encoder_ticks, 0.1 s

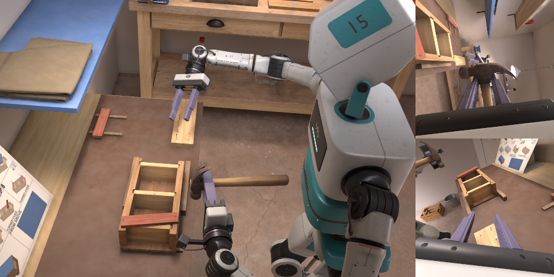R joints 49 57 -40 61 -54 84 -60, 543 -317 961, 19 86 -47, 83 -40 -38, 52. L joints 17 55 -19 113 138 -50 18, 431 103 1085, 19 -98 0, 0 0 100, 31. Torso joints 371. Base. Camera 440 934 1974, 0 -75 -66, -100 -5 6
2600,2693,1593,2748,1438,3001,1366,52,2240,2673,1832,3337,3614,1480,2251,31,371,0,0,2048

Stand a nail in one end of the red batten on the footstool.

2553,2717,1640,2706,1476,2998,1236,52,2239,2672,1833,3338,3616,1480,2250,2,371,0,0,2048
